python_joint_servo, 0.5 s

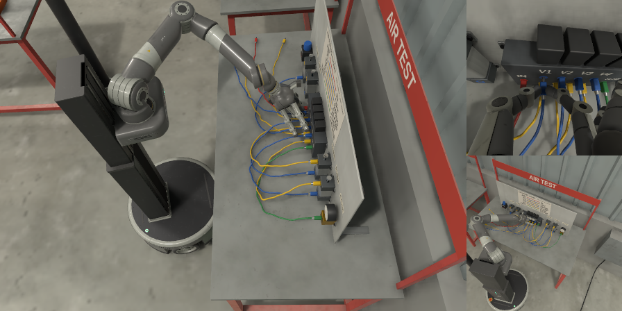R joints -54 82 -73 111 110 48 16, 731 -58 114, 61 -23 -75, -26 -96 9, 7, tips 0 -18 175, 30 127 155, 0 12 177, -30 122 159. Torso joints 866. Base. Camera 343 -923 1368, 3 50 -87, 97 -21 -8
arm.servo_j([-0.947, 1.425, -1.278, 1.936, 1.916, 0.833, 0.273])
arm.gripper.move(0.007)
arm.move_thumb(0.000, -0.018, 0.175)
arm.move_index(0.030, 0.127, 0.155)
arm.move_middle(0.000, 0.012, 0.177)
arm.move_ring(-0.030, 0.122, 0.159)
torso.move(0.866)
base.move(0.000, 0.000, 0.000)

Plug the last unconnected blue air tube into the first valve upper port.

arm.servo_j([-0.937, 1.426, -1.276, 1.920, 1.911, 0.829, 0.281])
arm.gripper.move(0.000)
arm.move_thumb(0.000, 0.012, 0.159)
arm.move_middle(0.000, -0.030, 0.150)
arm.move_ring(-0.030, 0.127, 0.154)
